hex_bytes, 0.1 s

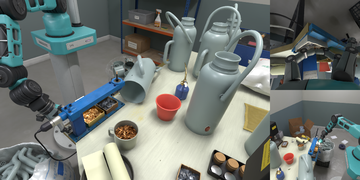R -252 548 450, 52 85 7, -6 -4 100, 0, tips 0 -7 107, 19 79 115, 0 6 108, -19 79 115. Camera 565, 3 60 80, 100 -4 0

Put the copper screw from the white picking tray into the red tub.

7EC7FF7E580A7FF7F9FFF800800800800800800800800800800800800
